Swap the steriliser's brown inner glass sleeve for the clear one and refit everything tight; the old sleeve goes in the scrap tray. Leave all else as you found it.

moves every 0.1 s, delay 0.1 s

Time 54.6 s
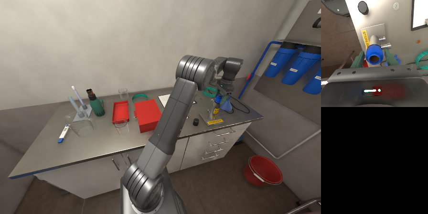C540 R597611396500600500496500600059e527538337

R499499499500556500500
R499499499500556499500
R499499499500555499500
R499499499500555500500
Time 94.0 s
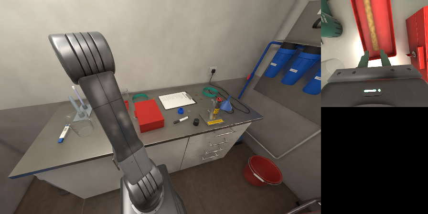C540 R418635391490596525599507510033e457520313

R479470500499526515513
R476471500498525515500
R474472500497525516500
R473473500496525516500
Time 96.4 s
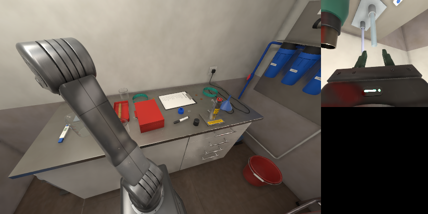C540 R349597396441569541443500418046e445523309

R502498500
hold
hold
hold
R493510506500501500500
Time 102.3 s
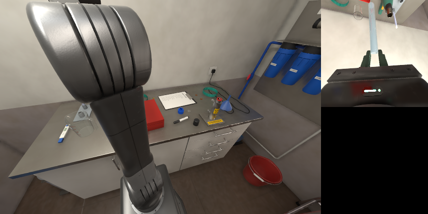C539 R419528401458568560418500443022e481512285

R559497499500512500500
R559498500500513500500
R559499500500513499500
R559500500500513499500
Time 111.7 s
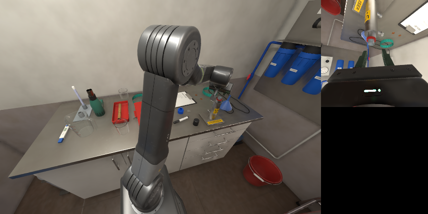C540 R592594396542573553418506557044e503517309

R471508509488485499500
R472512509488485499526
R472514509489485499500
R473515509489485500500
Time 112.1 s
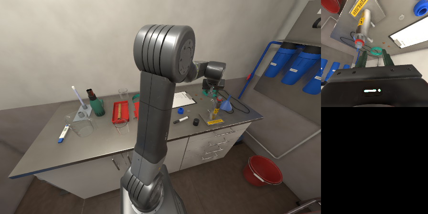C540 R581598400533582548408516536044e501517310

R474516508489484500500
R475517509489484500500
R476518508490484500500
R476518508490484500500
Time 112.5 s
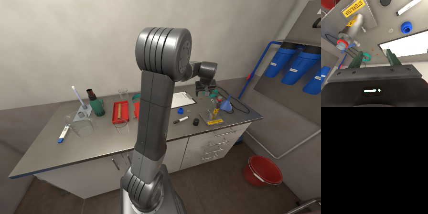C540 R570605404523589540403520510070e501518314

R476518508490484500500
R476519508490484500500
R477520507490484500500
R477520507491484500500
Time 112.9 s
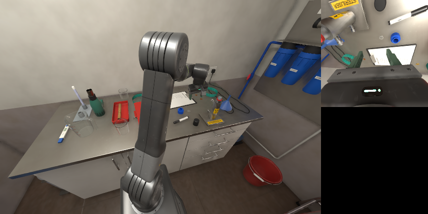C540 R560614408514594531403520484070e501521321

R478520507491484500500
R479520506491484501500
R479521507491483501500
R479522506491483501500
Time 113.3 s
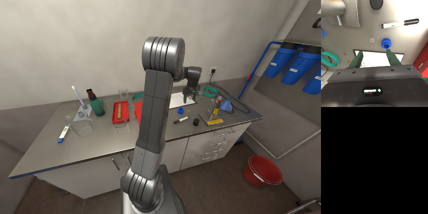C540 R551623411508598520410516458070e501524328

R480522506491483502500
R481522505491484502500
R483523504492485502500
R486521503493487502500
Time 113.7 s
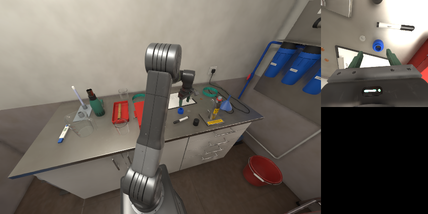C540 R543633414502600507423506436070e501529337

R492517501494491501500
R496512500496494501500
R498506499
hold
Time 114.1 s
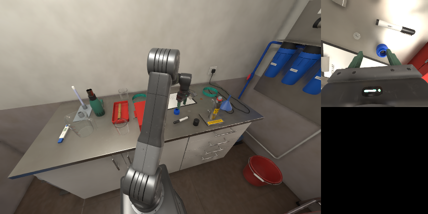C540 R540640415499600500432499427070e502534344

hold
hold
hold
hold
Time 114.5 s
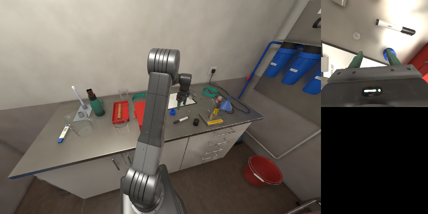C540 R540640415499600500432499427070e502534345

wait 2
R487495496500498499500
R475492493500495499500
R465491490500493500500
R463495490500493500500
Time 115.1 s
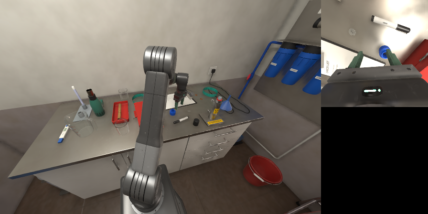C540 R533638413500600500436500424070e499532342

R472502492500495500500
R484508495500497500500
R494507497
hold
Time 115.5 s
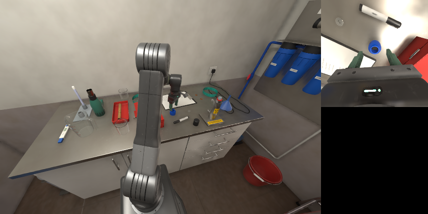C540 R524640410500600500441500419070e494529339

hold
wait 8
R500509498
R499519499501500500500
R499525499
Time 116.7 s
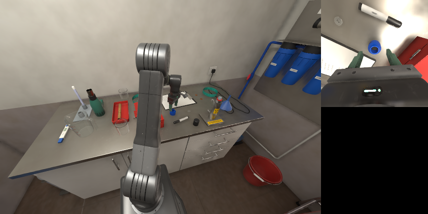C540 R524641410500600500441500419070e494530340

R499526499
R500522499
R500516499
R499507498
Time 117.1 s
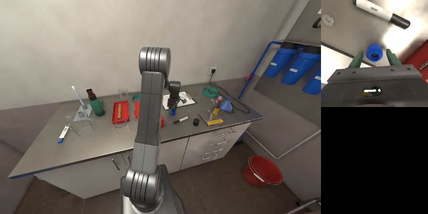C540 R523652410500600500441500419070e495533346

R499501498
hold
R500499499500500500460
R500499499500500500460
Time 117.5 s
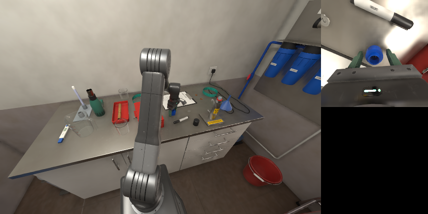C540 R523654410500600500441500419070e495534346

R499499499500500500460
R499499499
hold
R500499499500500500460
R500499499500500500490
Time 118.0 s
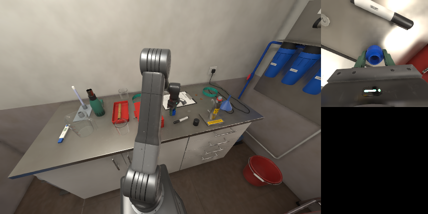C540 R523654410500600500441500419047e495534347

R499499499500500500490
R499499498500500500490
hold
hold
hold
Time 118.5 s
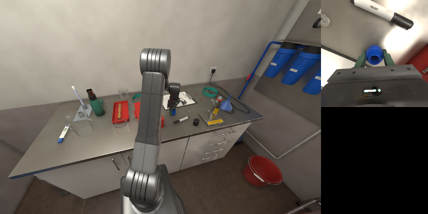C540 R523654410500600500441500419047e495534347

hold
R500489499
R502478498
R512469496501502500500
R522465494500503500500
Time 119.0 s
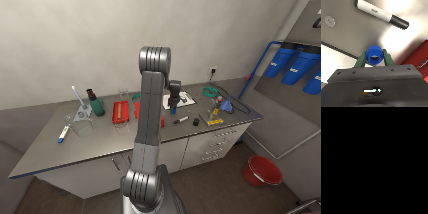C540 R524648410500600500441500420047e495533344

R531463492500504500500
R536463492500505500500
R539464491500506500500
R539466490500506499500
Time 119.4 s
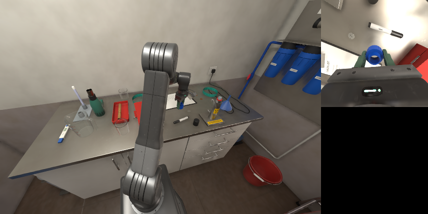C540 R538633407499600501435500424047e499528337

R540467490500505499500
R540467490500505500500
R541468490500506500500
R541469490500506500500
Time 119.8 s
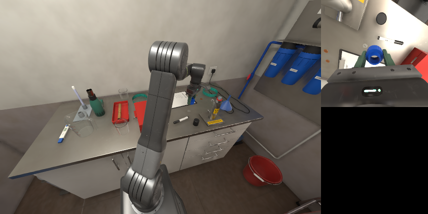C540 R556619404500600501429500429047e505527333

R542470490499505500500
R543470490500505499500
R543472490500505499500
R543473489500505500500
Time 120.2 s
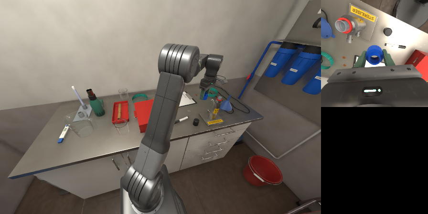C540 R574606400500600501424500435047e512529332

R542477490500505500500
R540482490500505500500
R531490492
R522499494500502499500
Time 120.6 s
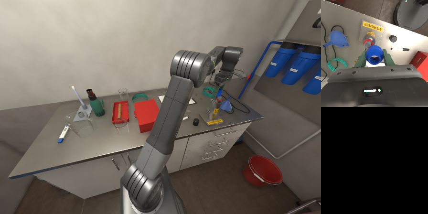C540 R592598396499600500419500441047e522534334

R511508497
R503511498
R499508499
hold
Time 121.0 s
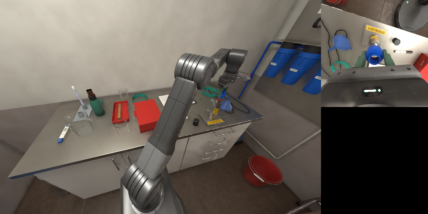C540 R596601395500600500419500442047e526536335

R499500499
hold
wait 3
R499500500
R500502500
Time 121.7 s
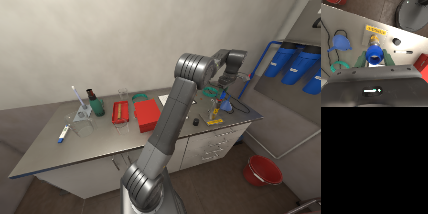C540 R596601395500600500419500442047e526536335

R500503500
R500504500
R500504500
R500504499
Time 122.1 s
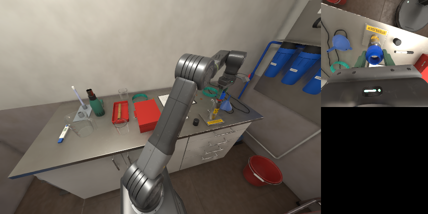C540 R597603396500600500419500442047e526537335

R499504499
R499504499
R499503499
R499504499
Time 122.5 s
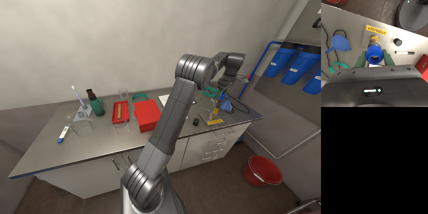C540 R597605396500600500419500442047e526537336

R499504499
R499504499
R499504499
R499504499
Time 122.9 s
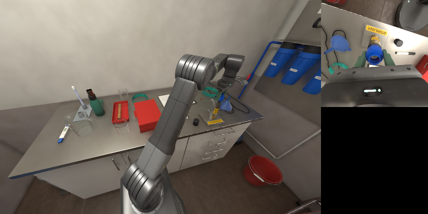C540 R597607396500600500419500442047e526537336

R499504499
R499504499
R499504498
R499504498
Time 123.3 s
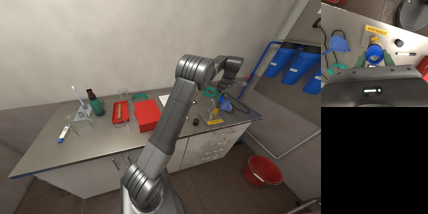C540 R597609396500600500419500442047e526537336

R499504498
R499499499500500500500
hold
hold
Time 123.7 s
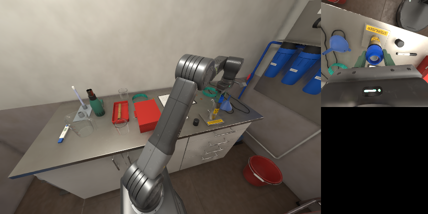C540 R597610396501600501419501442047e526537336

hold
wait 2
R499500499500500501500
R499501499500504501500
R499501499500521500500
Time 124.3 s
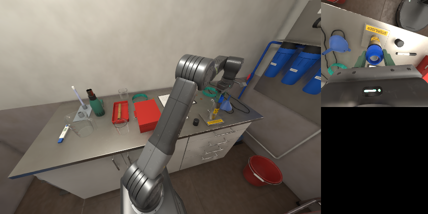C540 R597610396500600501418500442047e526537336

R499501499499540500500
R499501499500550501500
R499501499500552501500
R499500499500552500500
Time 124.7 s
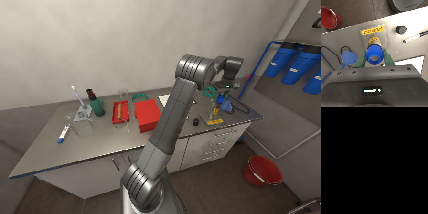C540 R597610396500600500400500497047e527538336

R499500499500551500500
R499500499500551500500
R499500498500551500500
R499500498500551500500
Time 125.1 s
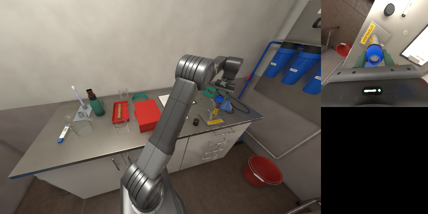C540 R597610396500600500425500567047e527538336

R500500498500552500500
R500500498500552500500
R500500498500551500500
R500500498500551500500
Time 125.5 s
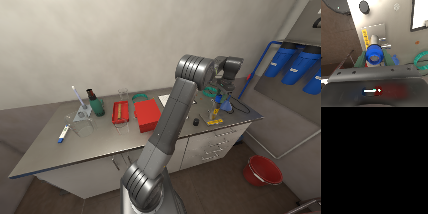C540 R597610396500600500492500600047e527538336

R499500498500552500500
R499500498500552500500
R499500498500551500500
R500500498500551500500
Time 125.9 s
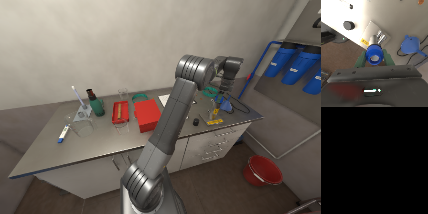C540 R597610396500600500563500577047e527538336

R500500498500551500500
R499500498500551500500
R499499498500552500500
R499499498500552500500
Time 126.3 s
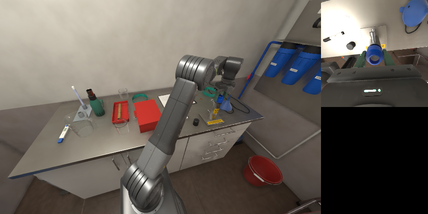C540 R597610396500600500599500513047e527538336

R499499498500548500500
R499499498500530500500
R499499498500511500500
hold
